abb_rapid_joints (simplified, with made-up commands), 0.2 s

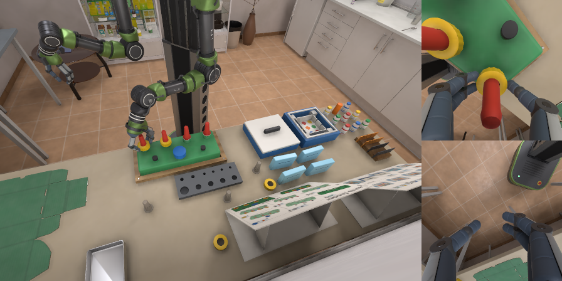R joints 20 -6 128 -29 -92 -141, 396 -390 212, 0 0 -100, -37 93 0, 37, tips 0 -28 146, 12 27 147, -12 26 147. L joints -15 -12 114 -8 -62 -168, 443 139 98, 0 1 -100, 100 -7 0, 47, tips 0 34 145, 12 -30 147, -12 -31 146. Torso joints 773. Base. Camera 777 655 814, -56 -29 -78, -50 86 4
T_ROB_R: MoveAbsJ [19.8,-6.4,128.3,-28.7,-92.3,-140.5], v10, fine, tool0;
T_ROB_R: g_MoveTo 37.3;
T_ROB_R: Set_thumb [0.0,-28.0,145.6];
T_ROB_R: Set_index [11.5,26.6,146.7];
T_ROB_R: Set_middle [-11.5,26.3,147.0];
T_ROB_L: MoveAbsJ [-15.0,-12.1,113.6,-8.1,-62.3,-168.0], v10, fine, tool0;
T_ROB_L: g_MoveTo 47.3;
T_ROB_L: Set_thumb [0.0,33.8,145.1];
T_ROB_L: Set_index [11.5,-30.2,146.6];
T_ROB_L: Set_middle [-11.5,-31.0,146.4];
Set_torso [772.6];
Set_base [0.0,0.0,0.0];

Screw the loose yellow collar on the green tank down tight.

T_ROB_R: MoveAbsJ [19.8,-6.4,128.2,-28.7,-92.3,-140.5], v10, fine, tool0;
T_ROB_R: g_MoveTo 37.6;
T_ROB_R: Set_thumb [0.0,-28.9,145.6];
T_ROB_R: Set_index [11.5,27.1,146.8];
T_ROB_R: Set_middle [-11.5,26.2,147.0];
T_ROB_L: MoveAbsJ [-17.1,-11.6,113.1,-16.4,-64.7,-154.3], v200, fine, tool0;
T_ROB_L: g_MoveTo 52.2;
T_ROB_L: Set_thumb [0.0,35.2,145.0];
T_ROB_L: Set_index [11.5,-33.3,146.5];
T_ROB_L: Set_middle [-11.5,-34.2,146.4];
Set_base [-0.1,0.0,0.0];
